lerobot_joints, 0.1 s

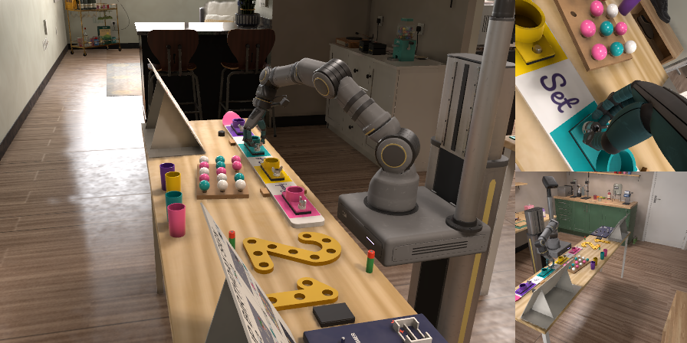R joints 42 44 -37 69 48 76 -96, 325 -422 55, -26 -5 -96, 94 21 -27, 19, tips 12 24 105, 18 55 105, 4 55 105. Torso joints 429. Base. Camera 785 1143 589, -26 -89 -36, -96 27 2
{"j1.pos": 41.5, "j2.pos": 44.4, "j3.pos": -37.3, "j4.pos": 69.4, "j5.pos": 48.4, "j6.pos": 75.7, "j7.pos": -96.0, "grip.pos": 23, "thumb_x.pos": 12.2, "thumb_y.pos": 23.5, "thumb_z.pos": 104.5, "index_x.pos": 17.6, "index_y.pos": 55.0, "index_z.pos": 105.0, "middle_x.pos": 3.9, "middle_y.pos": 54.9, "middle_z.pos": 105.0, "t1.pos": 428.9, "forward.pos": 0.0, "left.pos": 0.0, "turn_left.pos": 0.0}

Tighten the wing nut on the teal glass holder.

{"j1.pos": 30.1, "j2.pos": 39.2, "j3.pos": -46.9, "j4.pos": 82.7, "j5.pos": 50.5, "j6.pos": 58.8, "j7.pos": -63.0, "grip.pos": 23, "thumb_x.pos": 12.9, "thumb_y.pos": 24.2, "thumb_z.pos": 104.4, "index_x.pos": 17.6, "index_y.pos": 55.1, "index_z.pos": 105.0, "middle_x.pos": 3.7, "middle_y.pos": 53.9, "middle_z.pos": 104.9, "t1.pos": 429.1, "forward.pos": 0.0, "left.pos": -0.2, "turn_left.pos": 0.0}
